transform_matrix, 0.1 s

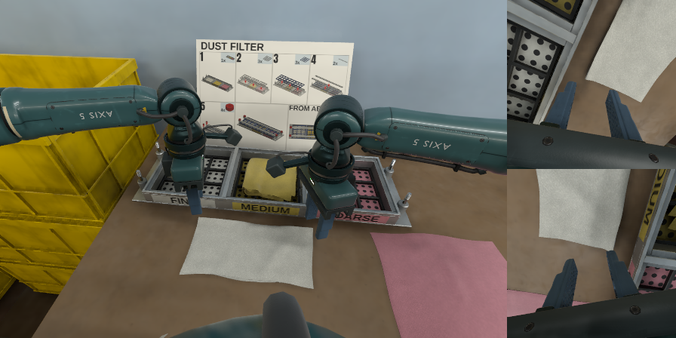R 395 -83 71, -11 -2 -99, 94 32 -10, 38. L 425 156 72, -11 -1 -99, -97 -23 11, 39. Base. Head 6 43. Camera 112 8 465, 73 7 -68, 10 -100 0
right matrix: -0.319 0.942 -0.105 0.395 0.947 0.320 -0.015 -0.083 0.019 -0.105 -0.994 0.071; gripper: 0.038
left matrix: 0.229 -0.967 -0.114 0.425 -0.973 -0.229 -0.009 0.156 -0.017 0.113 -0.993 0.072; gripper: 0.039
base: 0.000 0.000 0.000
head: 0.099 0.751

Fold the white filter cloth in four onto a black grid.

right matrix: -0.433 0.899 -0.061 0.382 0.901 0.433 -0.013 -0.087 0.015 -0.061 -0.998 0.075
left matrix: 0.322 -0.945 -0.063 0.424 -0.947 -0.323 -0.004 0.160 -0.016 0.061 -0.998 0.077
